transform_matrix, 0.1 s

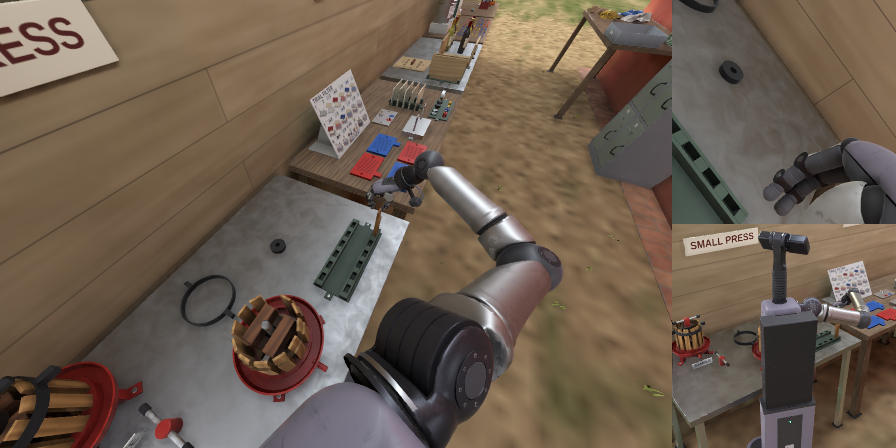R 388 -459 190, 0 1 -100, 89 46 0, 19, tips 12 23 104, 20 55 105, 6 55 105, -9 34 55. Base. Head -40 52. Camera 107 -51 712, 47 -39 -79, -64 -77 0
matrix: -0.464 0.886 -0.001 0.388 0.886 0.464 0.012 -0.459 0.011 0.005 -1.000 0.190; gripper: 0.019; thumb: 0.012 0.023 0.104; index: 0.020 0.055 0.105; middle: 0.006 0.055 0.105; ring: -0.009 0.034 0.055
base: 0.000 0.000 0.000
head: -0.697 0.909

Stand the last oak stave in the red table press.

matrix: -0.387 0.922 0.001 0.390 0.922 0.387 0.001 -0.475 0.000 0.001 -1.000 0.154; gripper: 0.017; thumb: 0.012 0.025 0.104; index: 0.020 0.053 0.105; middle: 0.006 0.053 0.105
